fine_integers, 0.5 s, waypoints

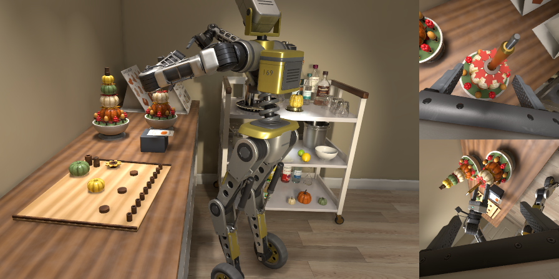R 557 -97 395, -12 75 -65, -26 -65 -71, 110. L 526 157 229, 59 0 -81, 1 -100 0, 92. Base. Camera -742 1089 520, 66 -67 -34, -71 -71 4
55738,-9722,39498,-22786,2428,2785,11000,52618,15657,22894,-29836,-100,-9765,9178,0,0,0

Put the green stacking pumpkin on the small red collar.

55728,-9702,39504,-22789,2429,2783,11000,47653,25084,23752,-29249,-2452,-9637,9178,-28,2,-1
